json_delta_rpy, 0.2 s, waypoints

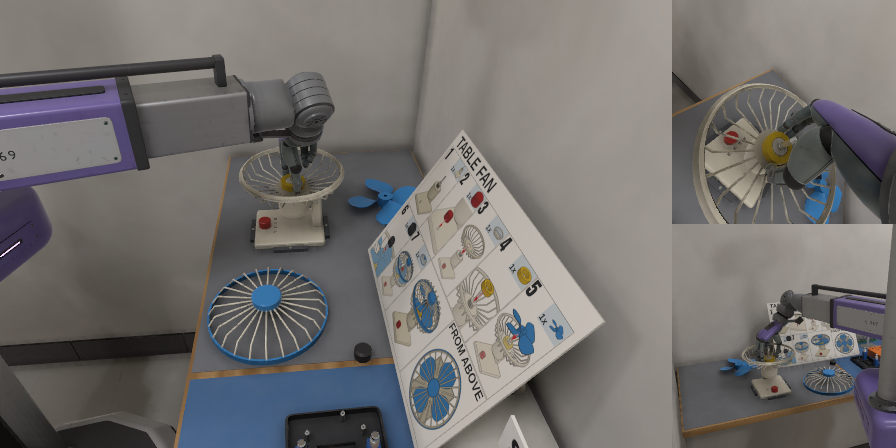R 439 483 132, 2 0 -100, -51 86 -1, 50, tips 15 15 122, 24 80 123, 6 80 123, -8 32 79, -18 32 70. Camera 718 -220 596, -21 77 -61, 96 27 1

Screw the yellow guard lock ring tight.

{"arm": {"position": {"x": -0.4, "y": 0.9, "z": 1.0}, "rotation": {"roll": 0.1, "pitch": 0.7, "yaw": 27.0}, "thumb": {"thumb_x": 0.2, "thumb_y": -0.5, "thumb_z": 0.0}, "index": {"index_x": 0.0, "index_y": -0.4, "index_z": 0.0}, "middle": {"middle_x": 0.0, "middle_y": 0.1, "middle_z": 0.0}, "ring": {"ring_x": -0.1, "ring_y": -0.3, "ring_z": -0.8}, "little": {"little_x": 0.4, "little_y": 0.0, "little_z": 0.1}}}
